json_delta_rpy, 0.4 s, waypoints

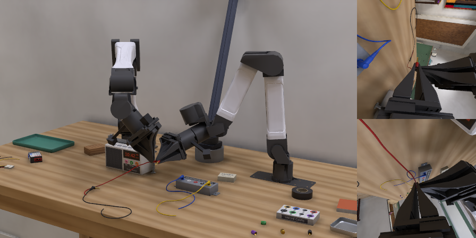R 343 -6 892, -25 60 -76, -97 -14 21, 3. L 332 21 890, 84 -44 -31, 24 -20 95, 7. Camera 1723 988 1438, -81 -53 -24, -54 84 0

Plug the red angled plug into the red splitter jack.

{"right": {"position": {"x": -0.4, "y": -0.4, "z": -0.4}, "rotation": {"roll": -0.2, "pitch": -0.1, "yaw": 0.2}, "grip": 0.20}, "left": {"rotation": {"roll": 0.0, "pitch": -0.3, "yaw": 0.1}, "grip": 0.00}}
